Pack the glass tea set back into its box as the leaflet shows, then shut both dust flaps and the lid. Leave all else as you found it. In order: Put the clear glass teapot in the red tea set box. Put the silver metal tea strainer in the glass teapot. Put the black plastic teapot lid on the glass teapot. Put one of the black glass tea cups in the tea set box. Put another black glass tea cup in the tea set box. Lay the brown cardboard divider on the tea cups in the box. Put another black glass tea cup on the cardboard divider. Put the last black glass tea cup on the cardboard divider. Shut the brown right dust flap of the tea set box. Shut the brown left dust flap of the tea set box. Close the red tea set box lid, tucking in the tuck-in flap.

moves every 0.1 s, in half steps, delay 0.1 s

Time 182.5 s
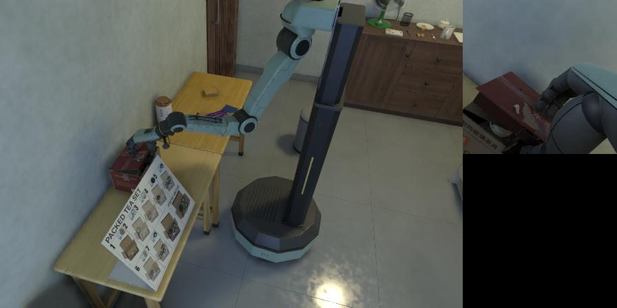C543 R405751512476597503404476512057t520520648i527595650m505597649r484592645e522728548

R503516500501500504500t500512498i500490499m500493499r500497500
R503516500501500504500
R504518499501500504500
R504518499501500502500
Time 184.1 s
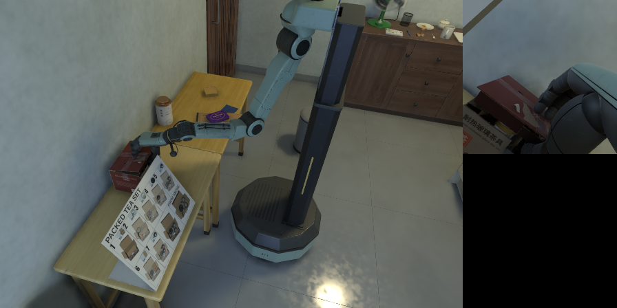C543 R406753512461592505409460512049t520523648i527590650m505592649r484588645e530733551

hold
R498510501498500491500t500506499i500496499m500498499r499500500
R497516502499500481500t500500499i500501500m500500499r500502500
R497518502498500477500
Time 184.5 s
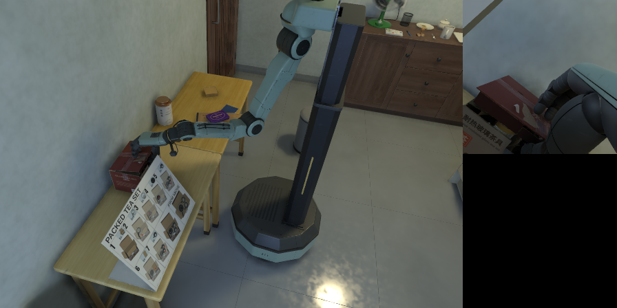C543 R406753511462592504408462512049t520522649i527589650m505592650r484585645e529732551

R494514502498500477500m500501500
R494504502499500481500t500502500i500501500r500502500
R496502501498500484500t500501500i500502500m500502500r500502500
R498502501498500484500t500499500i500505500m500504500r500504500
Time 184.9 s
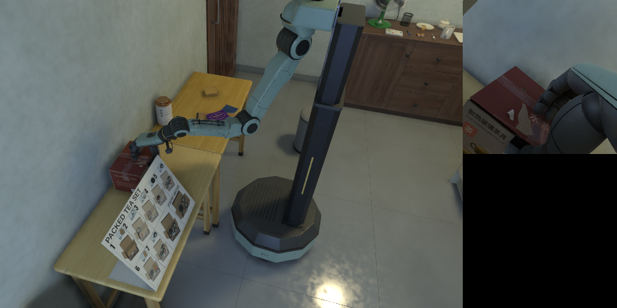C543 R406755512476597503404475512052t520520648i527590650m505593649r484587645e524729549

R500504500498500484500i500506500m500503500
R500506500498502487500t500498500i500506500m500501500
R498506501500500493500t500499500r500501500
Ri500504501
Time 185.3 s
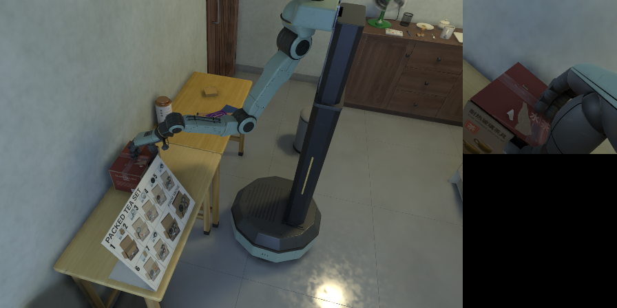C543 R407755511485599501402485513057t520519648i527594649m505596649r484591645e519727548

Rm500499501
Ri500501501
R503492500
R508466501i500499500m500499501
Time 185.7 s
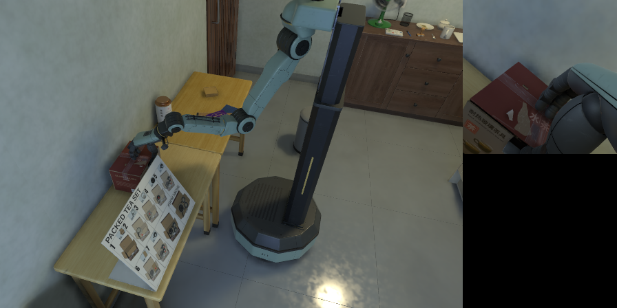C543 R407755512486599502402485513059t520518648i527597650m505595649r484591645e519727548

R523438501t500496500i500502499m500503500r500506500
R546420498t500492501i500505500m500507500r500512500
R560418498t500489501i500509500m500510500r500514500
R560426498t500488500i500510500m500511500r500513500
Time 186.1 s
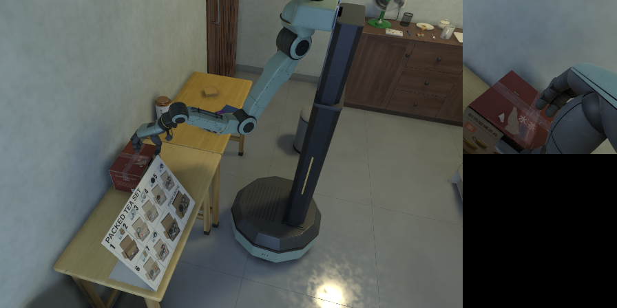C543 R414740511486599501402485513069t520513649i527601650m505600650r484600646e520727547

R550442498t500489500i500510500m500511500r500511500
R536458498t500489500i500510500m500511500r500510500
R522476499t500489500i500510500m500511500r500510500
R509490498t500489499i500511499m500511500r500510500
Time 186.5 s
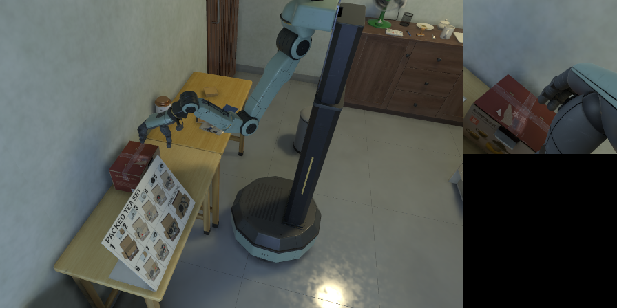C543 R424729511486599501402486513097t519498649i527614650m505614650r484615646e522728546

Rt500491499i500508499m501510500r500509500
Rr500506500
Ri500502500m500503500
hold
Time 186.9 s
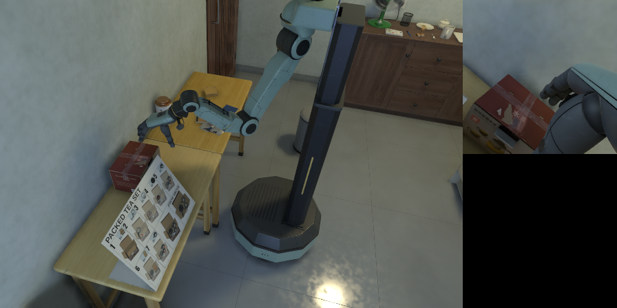C543 R425728511486599502402486513115t519487647i527625649m505625650r484626646e522727546

hold
hold
hold
hold
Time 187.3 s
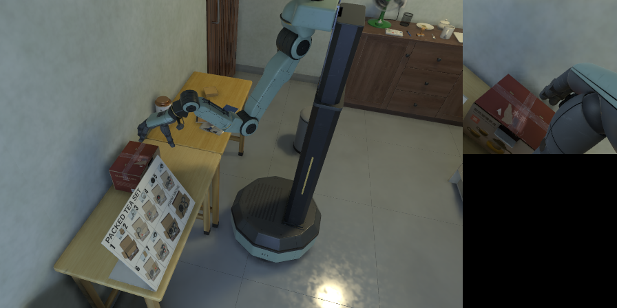C543 R425728511486599502402486513115t519487647i527623650m505626650r484626646e522727545

hold
hold
hold
hold
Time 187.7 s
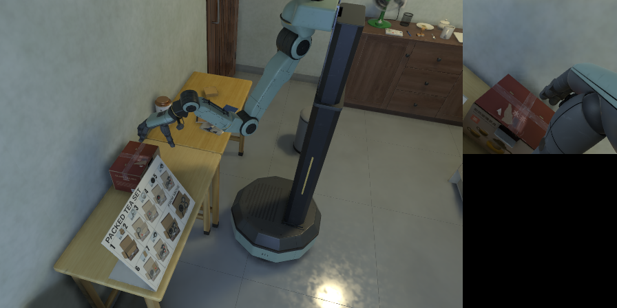C543 R425728511486599502402486513115t519487647i527623650m505626650r484626646e522727545

hold
hold
hold
hold
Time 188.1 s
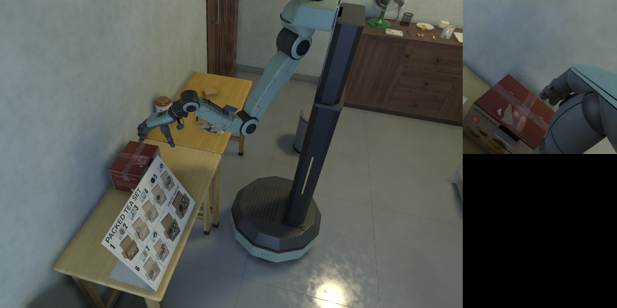C543 R425728511486599502402486513115t519487647i527623650m505626650r484626646e522727545

done
